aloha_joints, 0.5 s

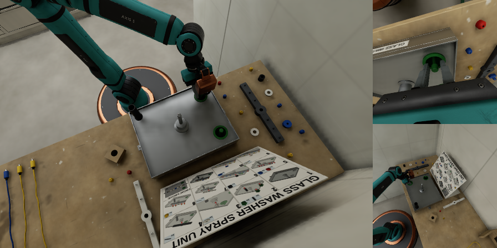R joints -58 -17 125 -21 59 60, 366 357 66, 39 4 -92, -11 99 0, 27. Camera 725 220 712, -36 6 -93, 29 95 -6
[-1.008, -0.289, 2.181, -0.365, 1.022, 1.050, 0.25]

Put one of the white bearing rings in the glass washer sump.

[-0.967, -0.264, 2.047, -0.296, 1.093, 0.871, 0.49]
